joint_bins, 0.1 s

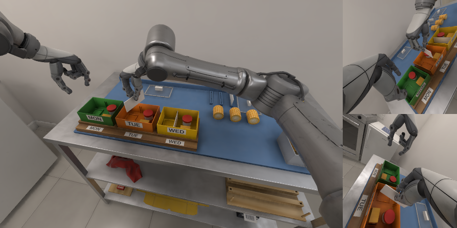R joints 80 28 -58 106 66 -71 34, 598 141 161, 2 4 -100, 51 86 5, 0, tips 18 44 134, 25 59 135, 7 59 135, -11 46 60. L joints 84 94 -69 123 99 -54 16, 585 327 214, 0 0 -100, -82 58 0, 28, tips 14 -20 134, 16 -82 135, 7 -47 80, -11 -44 71. Torso joints 632. Base. Head 0 42. Camera 139 3 487, 74 0 -67, 0 -100 0

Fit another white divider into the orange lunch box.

126 127 126 128 125 129 129 0 128 128 128 128 128 128 128 128 128 128 128 128 128 128 128 128 128 128 128 69 128 128 128 128 128 128 128 128 128 128 128 128 128 128 128 128 128 128
